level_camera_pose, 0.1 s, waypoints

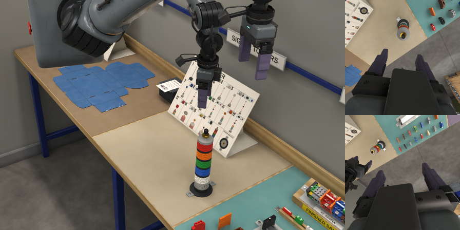R 221 515 1017, 0 100 0, 27 0 -96, 94. L 128 755 1243, 0 100 0, -26 0 -97, 70. Base. Camera 1160, 2 55 83, 100 -3 0
R555629504500600500527500404094 L532689561500600500474500403070 B500500500

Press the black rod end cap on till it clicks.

done
